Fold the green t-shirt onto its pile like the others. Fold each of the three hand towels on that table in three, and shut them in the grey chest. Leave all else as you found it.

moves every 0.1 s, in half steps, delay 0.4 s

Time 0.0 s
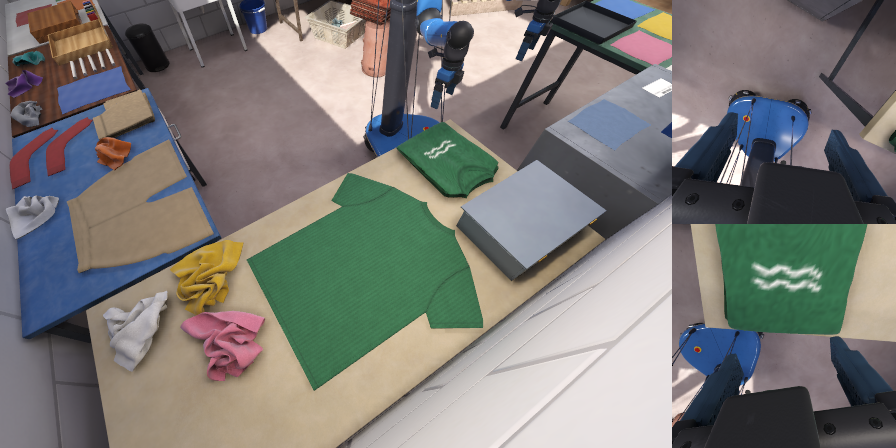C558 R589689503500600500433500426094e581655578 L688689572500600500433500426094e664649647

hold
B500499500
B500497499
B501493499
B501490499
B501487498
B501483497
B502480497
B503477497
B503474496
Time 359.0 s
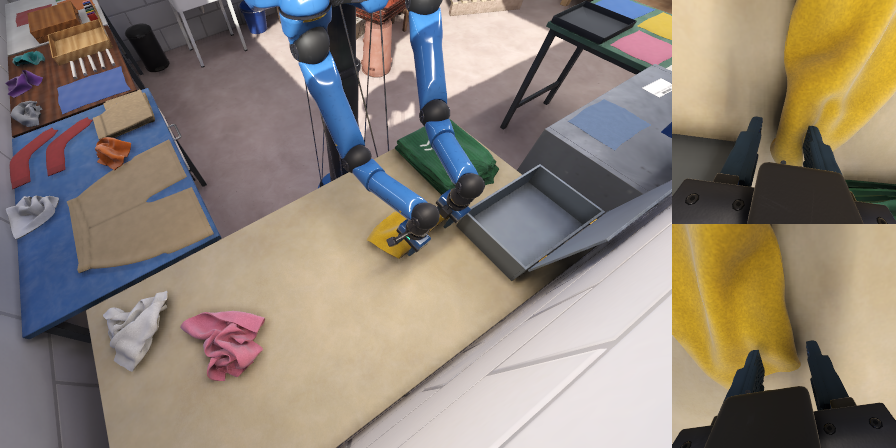C558 R547737372491599511561515422047e507689432 L582737399489598514440482578045e575678471

R500522500 L500522500
R500522500 L500520500
R500520500 L500520500
R500520500 L500520502
R498516500 L500516502
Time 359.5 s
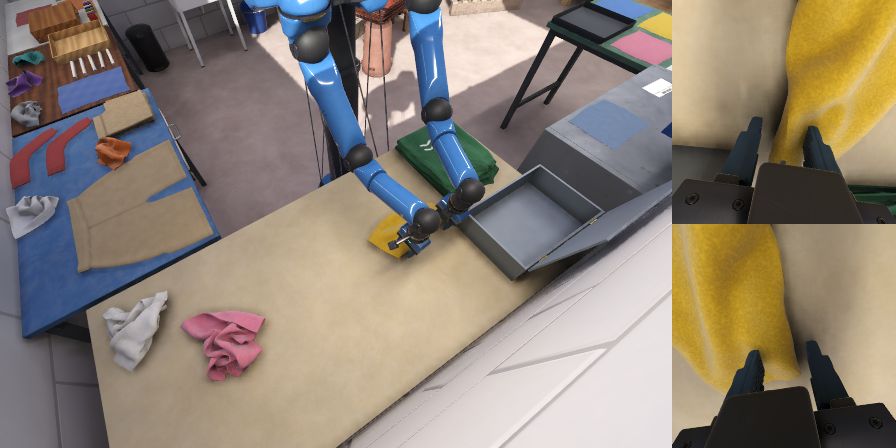C558 R547741372489599513561517422047e508687430 L582741399488598516440480577045e576676469

R498512500500500500492 L500514502500500500493
R500508502502500500500 L498514502
R498504502502500502484 L496512504502500502485
R496504504504500504500 L496512506504500504500
R496504506506500506476 L496512504506498504490
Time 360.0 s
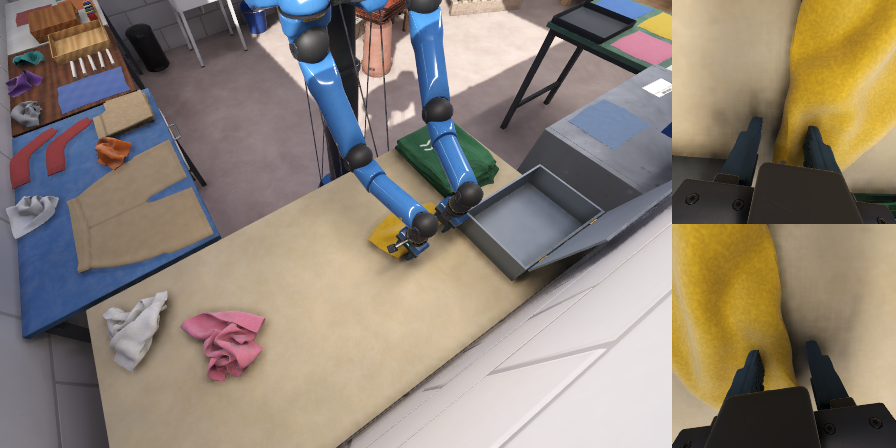C558 R547746373489599513561517422047e508687430 L582745399488598516440480577045e576674468

R496504504508500505500 L496514506508500505500
R496506504511500507490 L496514506509500507490
R494506506513500509490 L495512508506500506490
R494504504513500511493 L495512508504500504492
R494506506515500511500 L495512508
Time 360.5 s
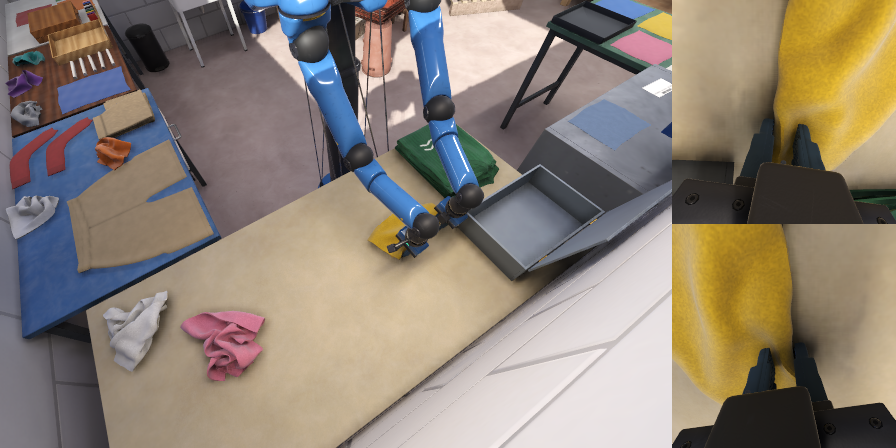C558 R546746374486597517560522423024e509685429 L581745400484596521441474576023e577670464

R496506506515500511500 L496510506
R496504504511500507500 L496510506
L498512506502500500497
L498510504
hold
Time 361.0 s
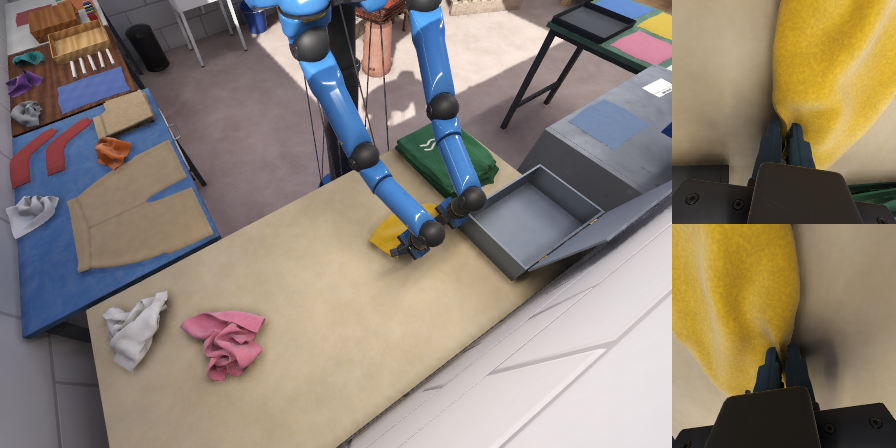C558 R545746375478593528557536426010e512679424 L580744401481595524441469575010e578667462

hold
hold
hold
hold
hold
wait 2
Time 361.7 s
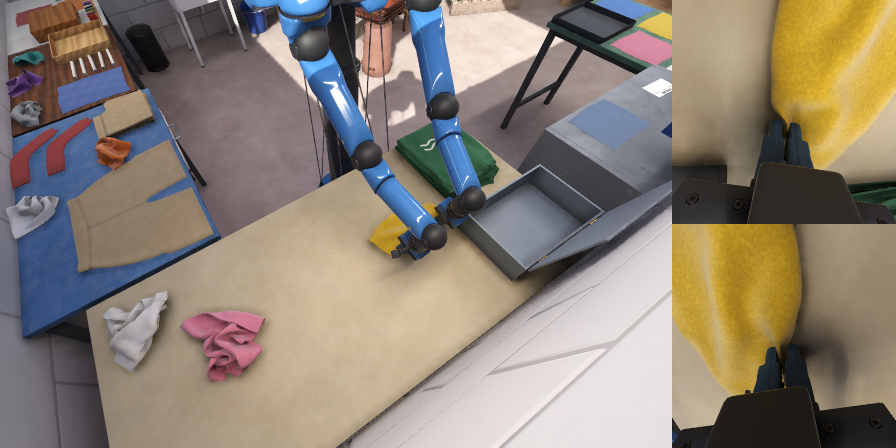C558 R544746375476592531557540428009e514676421 L580744402481595525441468575007e578667462

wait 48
R500496500494500496500 L498502504496502496500
R500484500487500491500 L498492504491502493500
R498470502483502485500 L498478504487502491500
R496458500477502482500 L498464502483502487500
R496452496474502480500 L498456498481502485500
R498452494474502480500 L500454496481502483500
R499452488474502480500 L501452490479502482500
R499452484474502480500 L503452486475502482500
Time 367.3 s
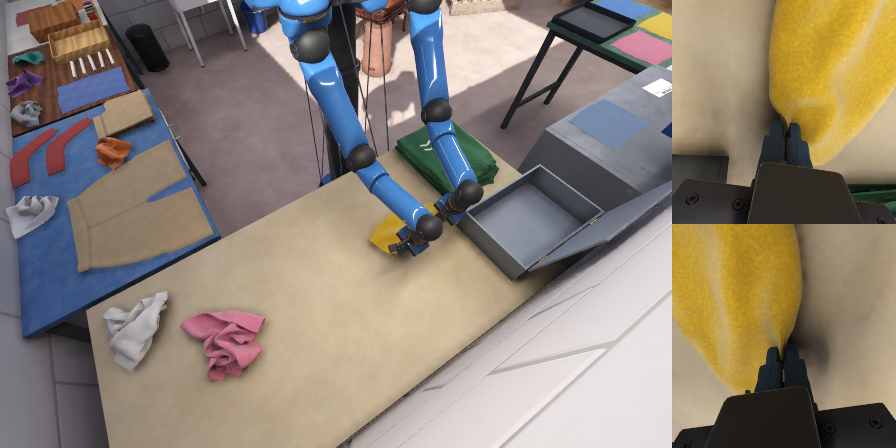C558 R544740375485597519559524423008e508687430 L580740402488598516441480578006e575679471

R501450482475502482500 L505450484473502482500
R501448482475502482500 L505450482475502482500
R503448482479502484500 L506448479479502484500
R507446481483502487500 L508446479483502485500
R508446477485502489500 L512446475485502489500
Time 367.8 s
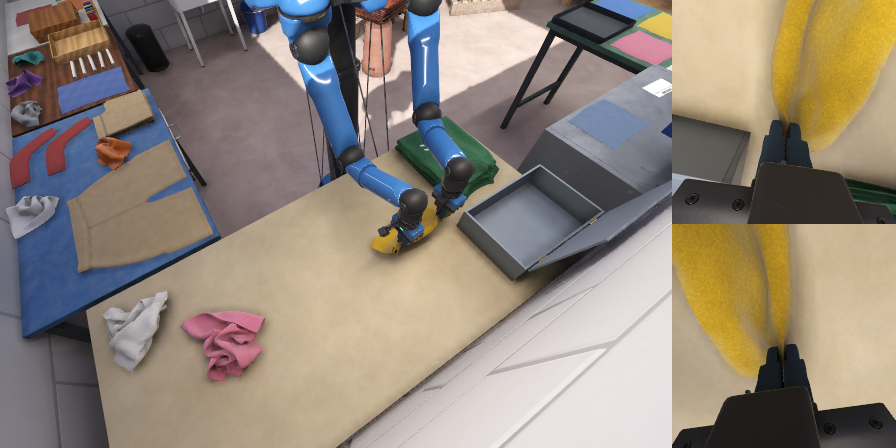C558 R544726372504600494559493420008e501695438 L581726399504600494441507580006e570687480

R512444471485502489500 L516444471485502489500
R514444471485502491500 L518444469487500489500
R516444473487502491500 L516444471487502491500
R516444477489502493500 L518444473489502493500
R514444477490502495500 L518446475491502493500
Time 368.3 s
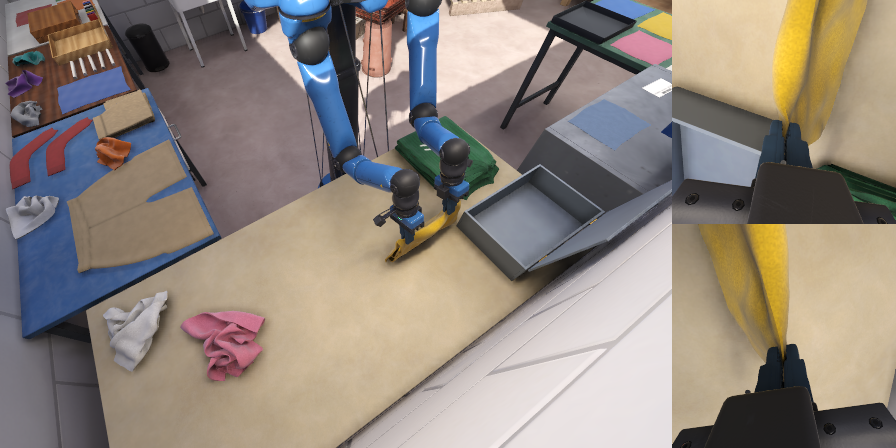C558 R545713367515596478556473421008e499695439 L583713393515596478444527579006e569688480

R514446479492504495500 L518444475492504495500
R514448479491504493500 L516448475492504495500
R511458483494502494500 L512458479492502495500
R507470489496502496500 L509470485494502496500
R504482494 L506484494
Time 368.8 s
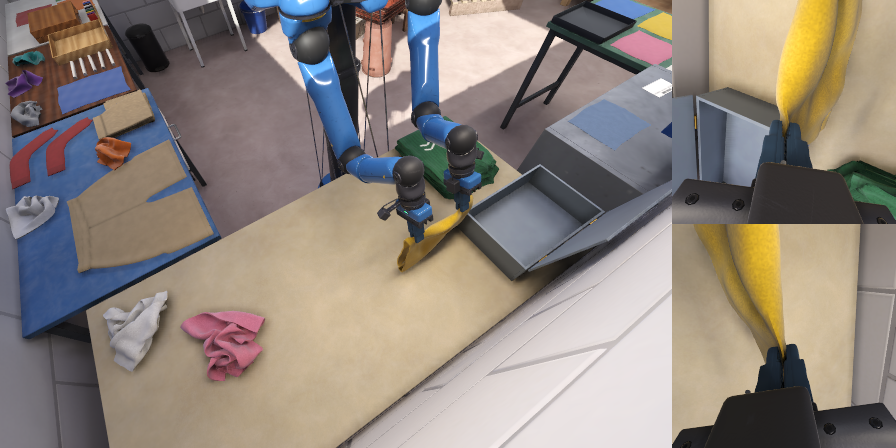C558 R550696359522592467551460424007e503690432 L588696384522592467449540576006e570681473

R502494498498500500500 L502494498
hold
R500500502
hold
hold
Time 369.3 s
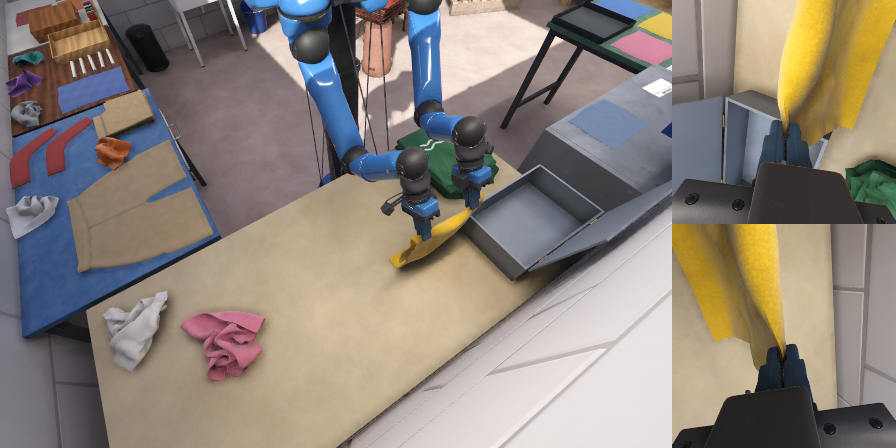C558 R552689356524590463549456425007e505687429 L591689381524590463451544575006e570679470

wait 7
R500482500494500496500 L500482500494500496500
R502464498487500491500 L502464498487500491500
R504444496481500487500 L502442496481500487500
R504428494477500486500 L504428494477500486500
R505420492477500484500 L505422492477500484500
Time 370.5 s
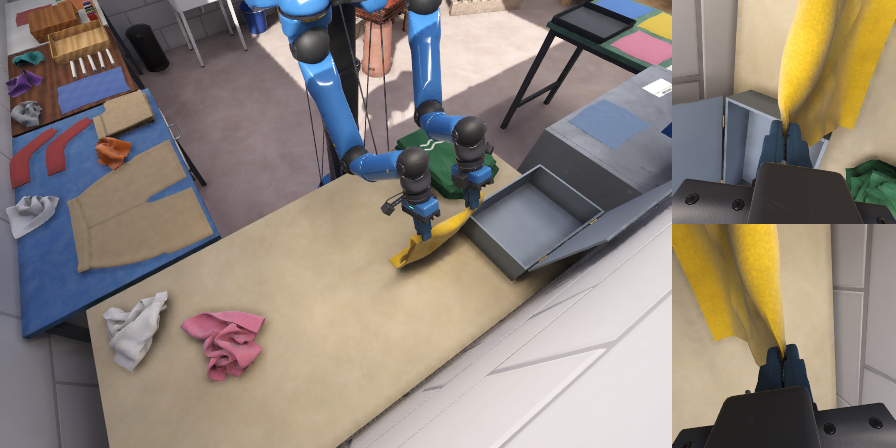C558 R552689356524590463549456425007e505688430 L591689381524590463451545575006e570679470

R507420489479500486500 L507420491479500486500
R511418489481502489500 L511416489483500487500
R517414487485502491500 L517414485485502491500
R523420488487502491500 L523420484487502493500
R527428490489502493500 L529428486487502493500
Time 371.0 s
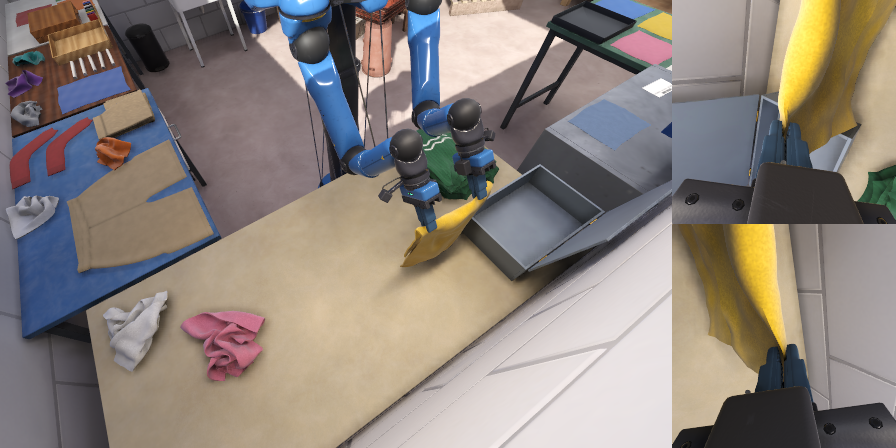C558 R553671354535577447542436435007e506687428 L592671379535577447458564565006e568678470

R532448500492502495500 L536448493491504493500
R539464509494504496500 L544464503496504496500
R554474522498506498500 L559474512498506498500
R567480531500508500500 L574480522498508500500
R573486537500508500500 L580488528500508500500
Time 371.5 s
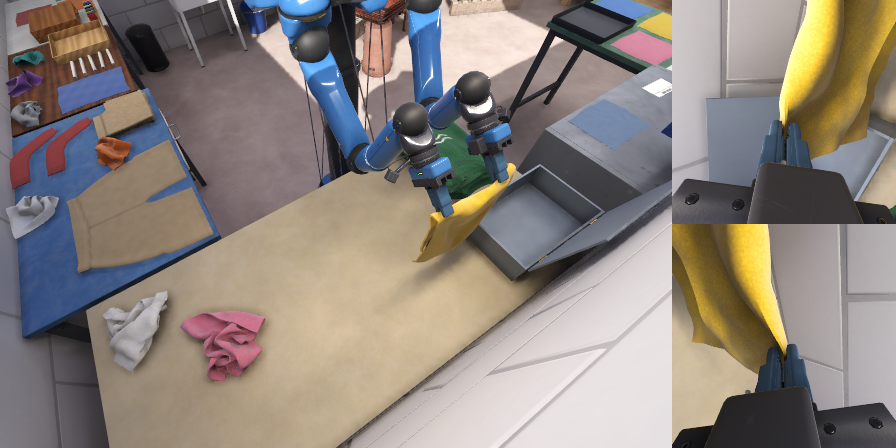C558 R558652351539568437536426443007e511679423 L597652375539568437464574557006e570672465

R573492541500506500500 L581492530500506500500
R569496541502506502500 L572496529502506502500
R563500537506506504500 L568498527506506504500
R563500537506506504500 L568500527508506503500
R563500539506506502500 L568500529506506504500
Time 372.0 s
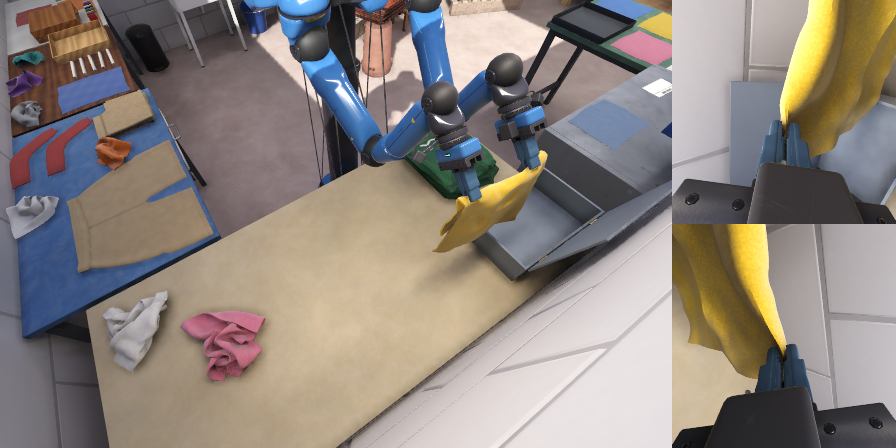C558 R576645358536566434531425442007e526673428 L616645380536566434469575558006e584670466

R565500541506506502500 L569500533506506504500
R563500541506506504500 L567500533506506502500
R551500534504504504500 L552500526506504502500
R534500524504504502500 L536500519504504502500
R515500511 L517498511
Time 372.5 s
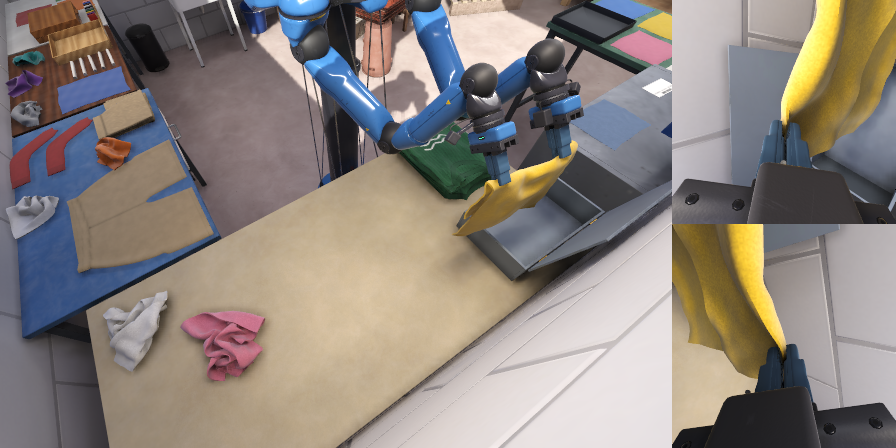C558 R592645367531570435530428437007e535668434 L633645387531570435470572563006e596668468

L504498502
R498498500
hold
hold
hold
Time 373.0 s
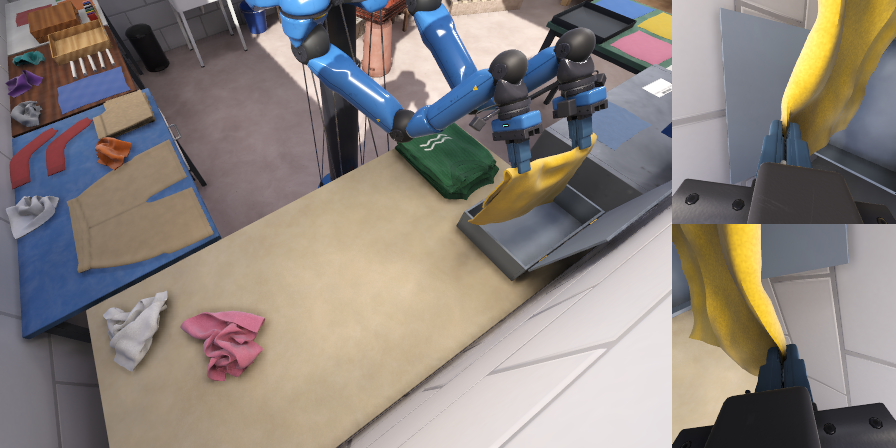C558 R604645375526573437529432433007e543662439 L646645393527573437472568567006e605665472

R500498502 L500498504
R500498502
hold
hold
B500500501
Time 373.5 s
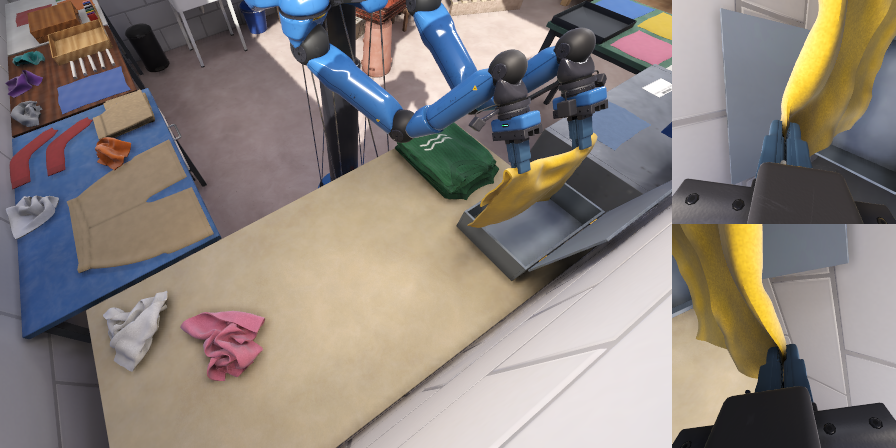C558 R604645375527573437529432433007e543662439 L646645393527573437472568567006e605665472

B499501510
B498503526
B496505542
B496506549
B496506547
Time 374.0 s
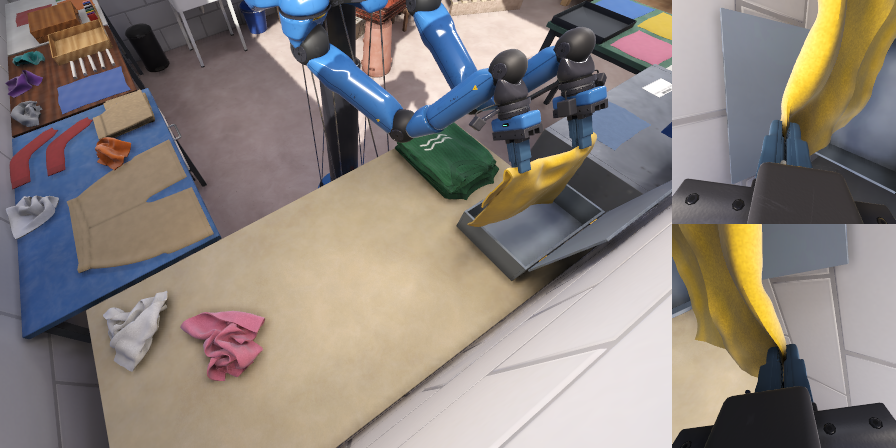C558 R604645375527573437529432433007e543662439 L646645393527573437472568567006e605665472

B497504535
B498502517
hold
hold
hold
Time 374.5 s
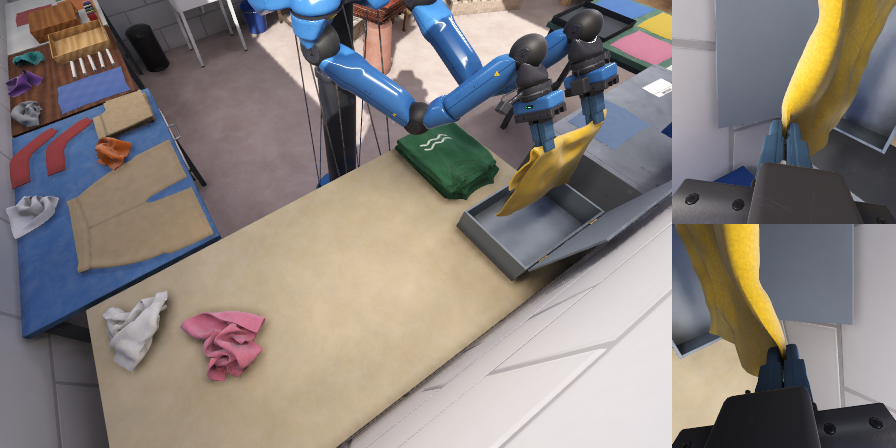C558 R629645397536573442539432439007e558662450 L668645421536573442461569562006e614665492

hold
hold
hold
hold
hold
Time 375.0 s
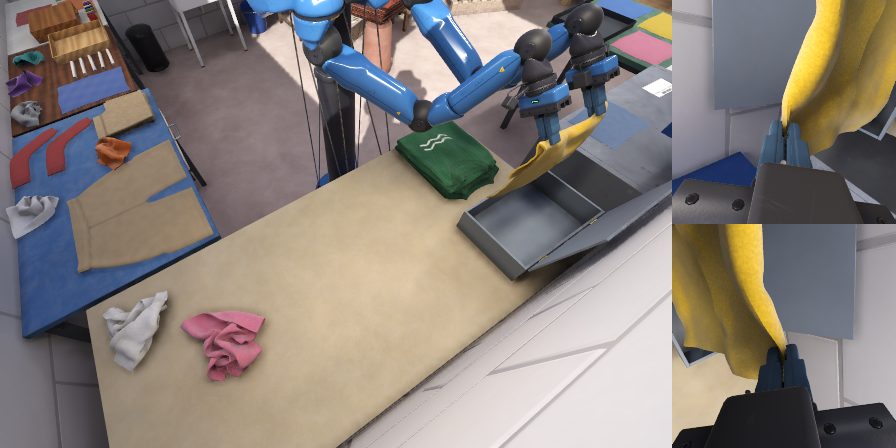C558 R630645397537573443540432439007e559662450 L668645422538573443461568562006e614665493

hold
hold
hold
hold
hold
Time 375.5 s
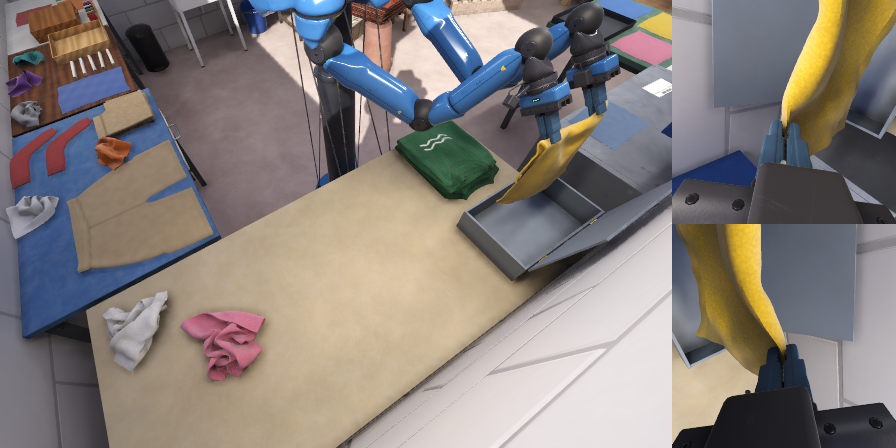C558 R630645398537573443540432439007e559662450 L668645423537573443461568561006e614665493

hold
hold
hold
hold
hold
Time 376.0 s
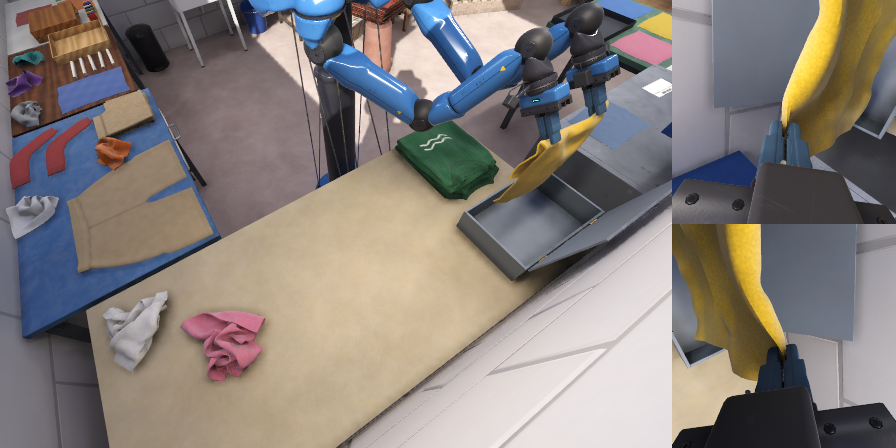C558 R630645398537573443540432439007e559662450 L669645423537573443461568561006e614665493

hold
hold
hold
hold
hold
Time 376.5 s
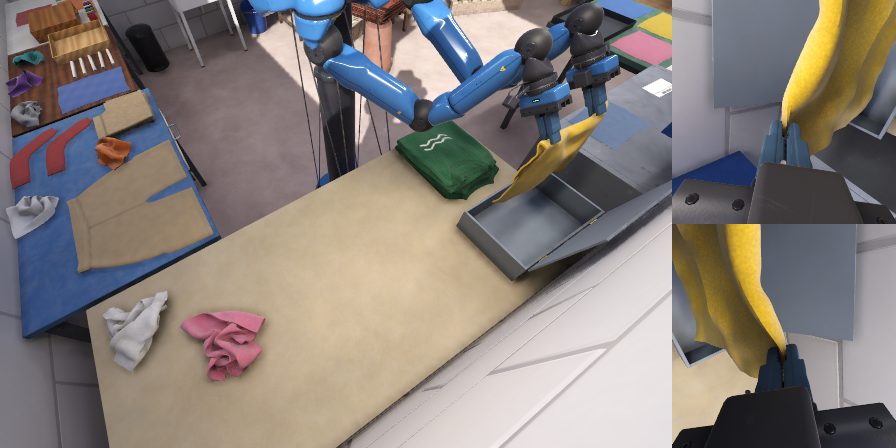C558 R630645398537573443540432439007e559662450 L669645423537573443461568561006e614665493

hold
hold
hold
hold
hold
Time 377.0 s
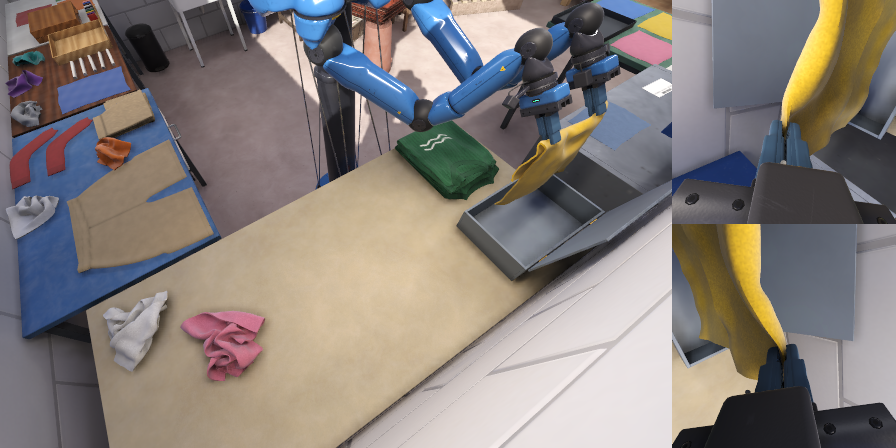C558 R630645398537573443540432439007e559662450 L668645423537573443461568561006e614665493

hold
hold
hold
hold
hold
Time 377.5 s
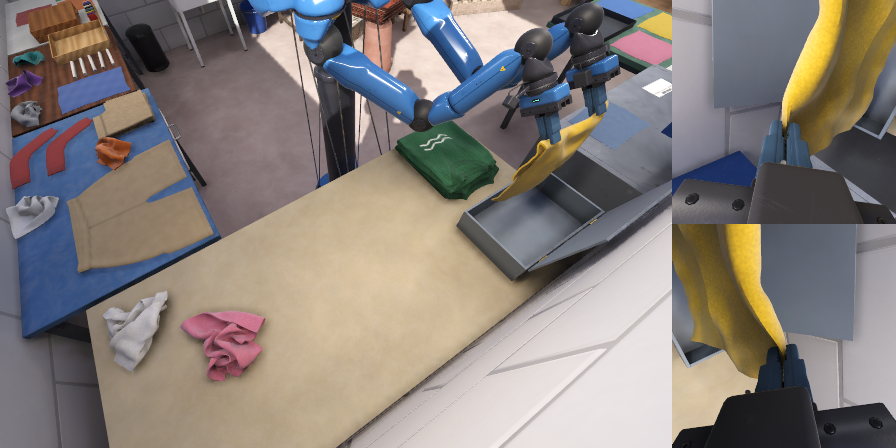C558 R630645398537573443540432439007e559662450 L668645423537573443461568561006e614665493

hold
hold
hold
hold
hold
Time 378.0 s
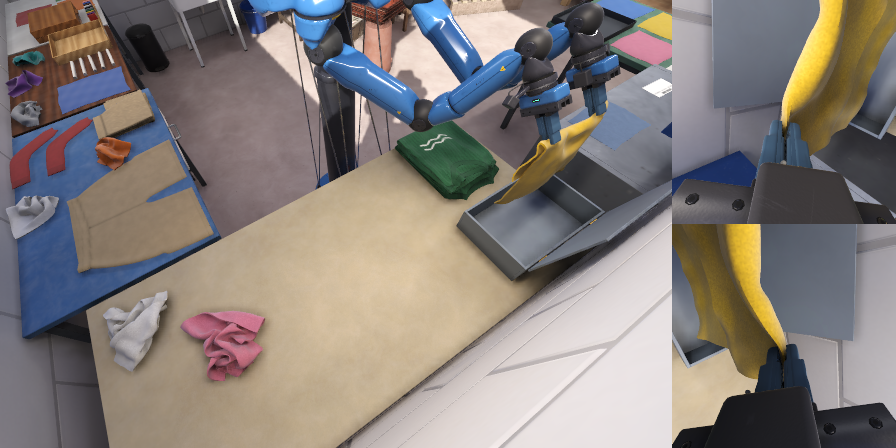C558 R630645398537573443540432439007e559662450 L668645423537573443461568561006e614665493

hold
hold
hold
hold
hold
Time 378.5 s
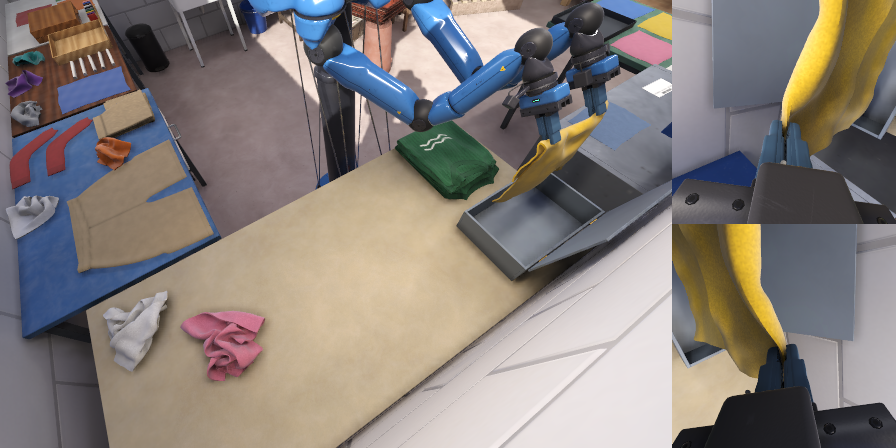C558 R630645398537573443540432439007e559662450 L668645423537573443461568561006e614665493

hold
hold
R494508500 L496508502
R490520503502500502500 L490520503502500502500
R486532503504500502500 L486532503504500502500
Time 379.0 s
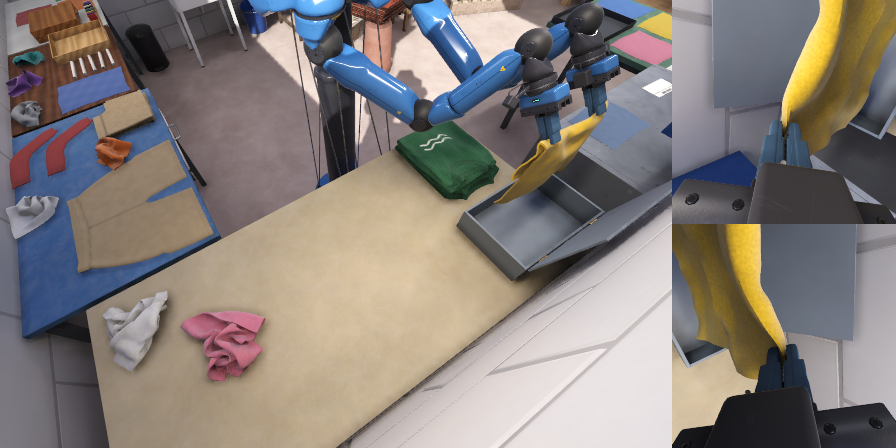C558 R630645398537573443540432439007e559662450 L668645423537573443461568561006e614665493

R484540503504500502500 L484540503504500502500
R484544503504500504500 L486544505504500504500
R486544503506500504500 L488544505504500504500
R490544505506500504500 L490546507506500504500
R494546506506500506500 L493546509506500506500
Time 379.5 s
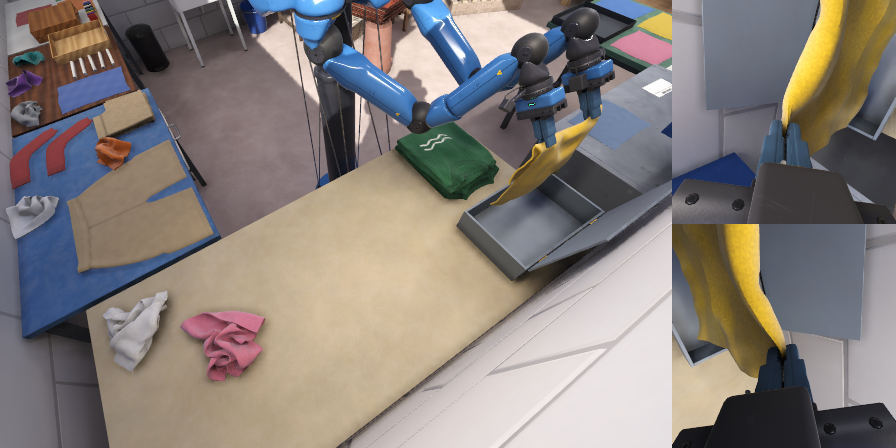C558 R628649399537574444541433438007e557665450 L667649423537574444460567562006e612668494

R495548508508500505500 L495548508508498505500
R496548506508500505500 L496546506508498505500
R500546500508500505500 L498546500508500505500
R504544496506500504500 L504544494506500504500
R507540487504500502500 L509540487504500504500
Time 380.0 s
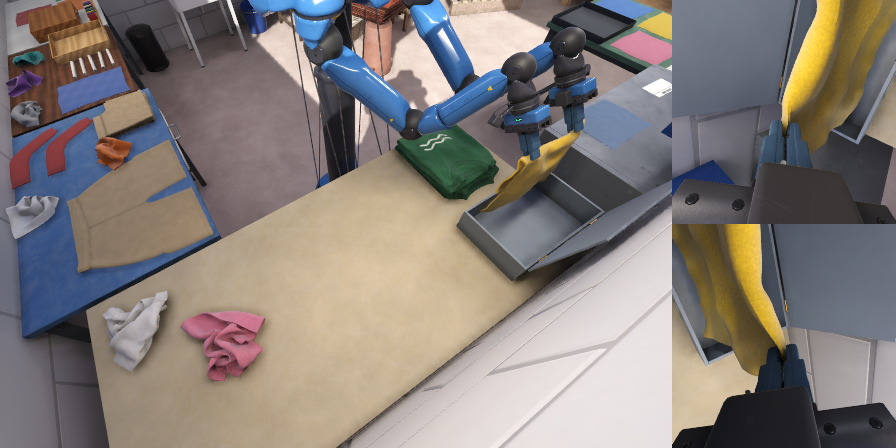C558 R625663400534579448543439434007e552673451 L664663425534579448457562566006e608675497

R513536481504500502500 L513536481504500504500
R516534477504500502500 L516534477504500502500
R516532473504500504500 L516532473504500502500
R518530473 L516530473
R518528473502500502500 L518528473502500502500
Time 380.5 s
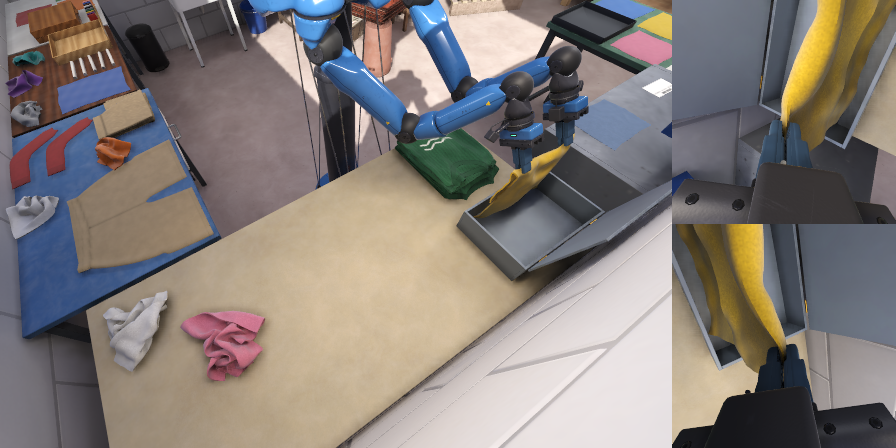C558 R626675398531583453545444430007e549675450 L665675423530583453454556569006e607677498

R518530473504500502500 L518530473502500502500
R518528471 L518528473502500502500
R518530473 L518530473
R518530473 L520528470
R518528471 L518528473
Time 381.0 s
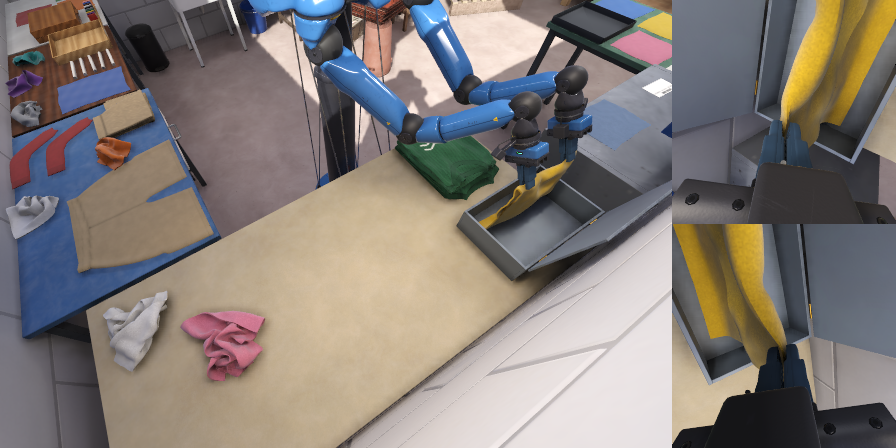C558 R631685391528585456547448428007e551671446 L670684416529585456453552571006e609672495

R518528471 L518528473
R518528473 L518530473
R518530475 L518530473
R516532475 L518530475
R514532475 L516530475498500498500
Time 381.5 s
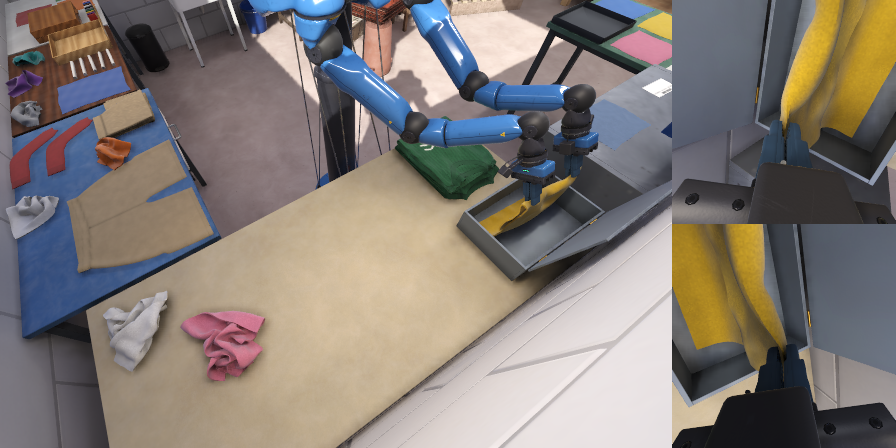C558 R637693382528586457547449428007e553666442 L675693408528586457453551572006e611667491

R513524481498500498500 L513524481
R507518489 L507518487498500498500
R504508496498500498500 L504508496
L500502500
hold
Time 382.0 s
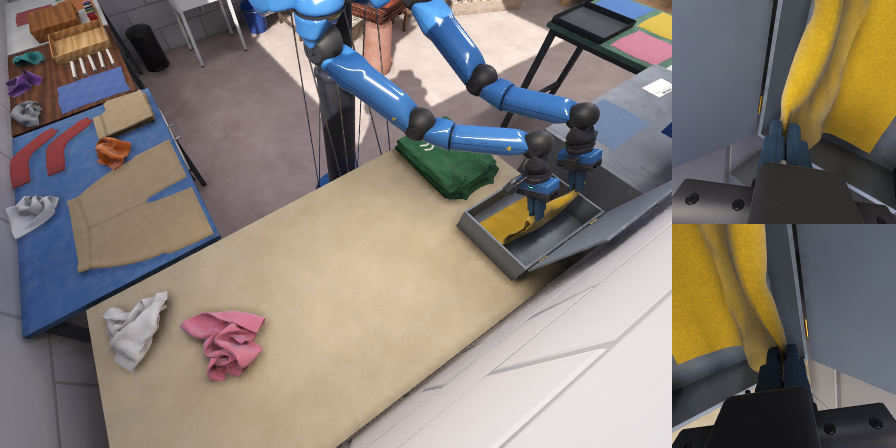C558 R641702375528586457547449428007e555659439 L680702400528586457453552572006e613658488

hold
hold
hold
hold
hold
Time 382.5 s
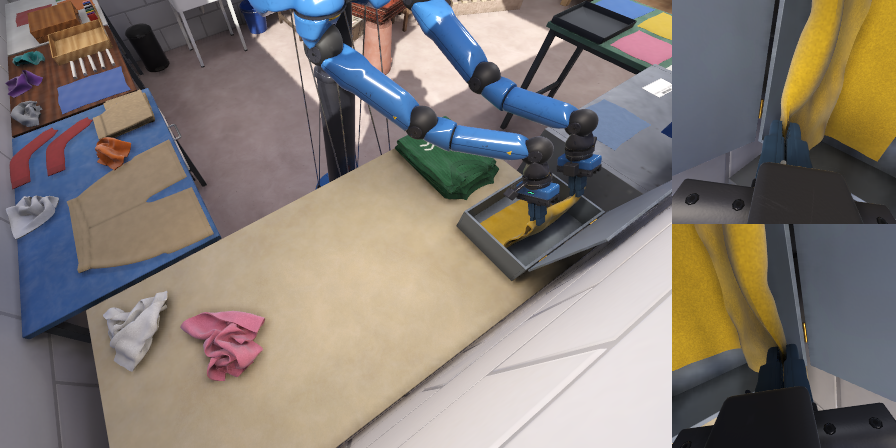C558 R642704374529585456546447429007e555659438 L681704399529585456454553571006e614658487

hold
R496504504 L496504504
R493510511502500502500 L493510511502500502500
R489518517504500504500 L489518517504500504500
R487522519506500504500 L488522521506500504500
R486526521508500505500 L486526523508500503500
R486526521508500505500 L486526521508500505500
R486526523508500505500 L486526521508500505500
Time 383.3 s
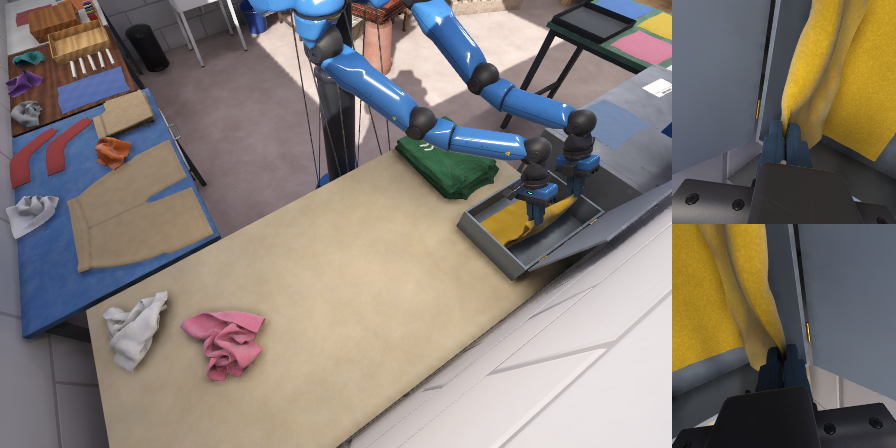C558 R641705376528586457547448428007e554661439 L680705401528586457453551572006e613660488

R486526523508500505500 L486526521508500505500
R486526521510500505500 L486526521508500505500
R486526521510500505500 L486526521508500505500
R486528521508500505500 L486528521509500507500
R486528521508500505500 L486528521508500505500
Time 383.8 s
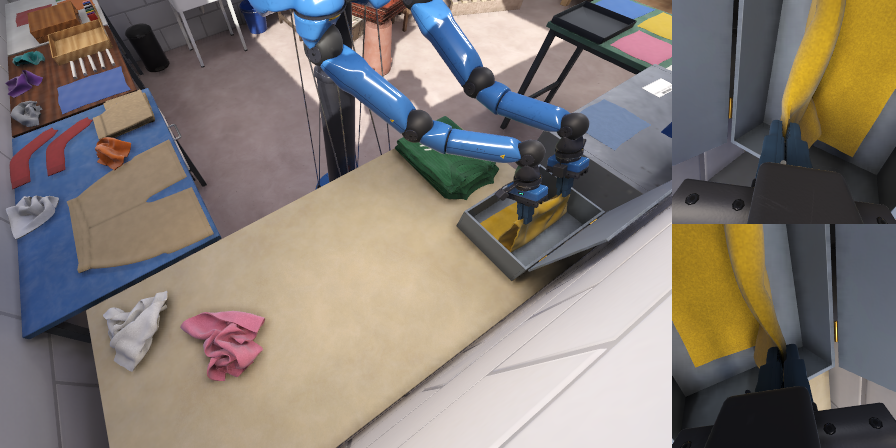C558 R638713381524590463549456425007e553665441 L676713407524590463451544575006e611665490

R486526521506500506500 L488526521508500505500
R485526519506500506500 L486526521508500505500
R488526521508500505500 L488526521506500504500
R487526519508500505500 L487526519506500504500
R489522517 L489522517506500504500
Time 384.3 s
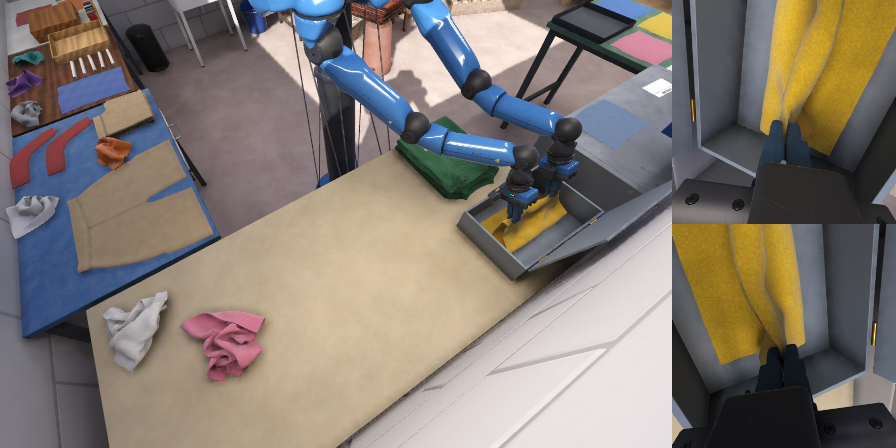C558 R634720387519594471551465421007e551667442 L672721412519594471449535578006e610667492

R493516513504500502500 L493514511504500504500
R494508506 L494508506
R498500500
hold
L500498500
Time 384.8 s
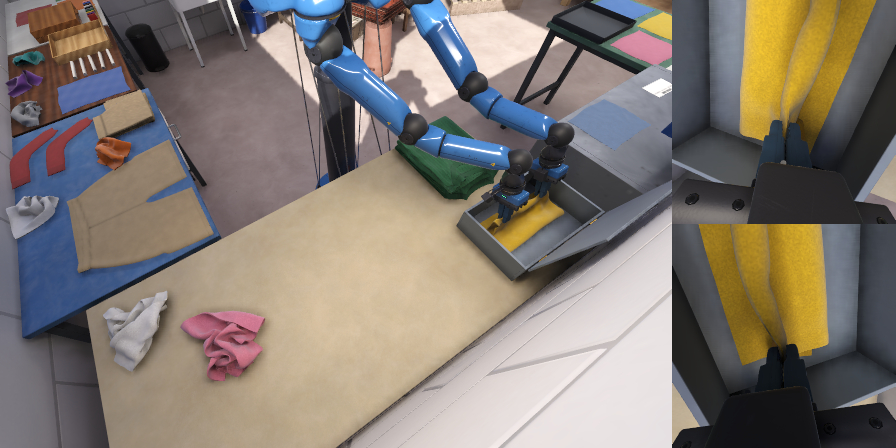C558 R631727392515596476552472420007e550669443 L669727417516596476448528580006e609670493

hold
R498502504500500502500 L498504504502500500500
R495508508502500502500 L495508508504500502500
R491514513504500504500 L491514513504500504500
R489518517506500504500 L489518517506500504500
R489520519506500504500 L487520519506500504500
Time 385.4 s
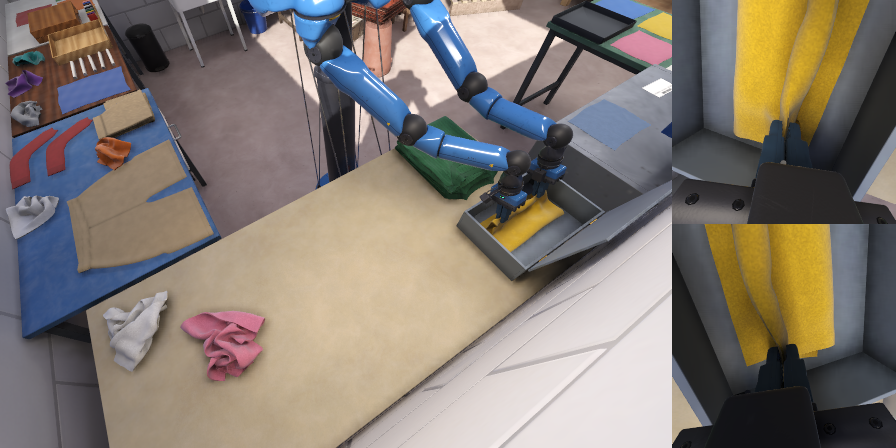C558 R630728393515596477552473419007e550669443 L669728418515596477447527581006e609670493

R487520519506500506500 L487520517506500506500
R487520519506500506500 L489520517506500506500
R487520517506500504500 L489518519506500504500
R487520517506500504500 L487518519506500504500
R489518517506500504500 L489518517506500504500
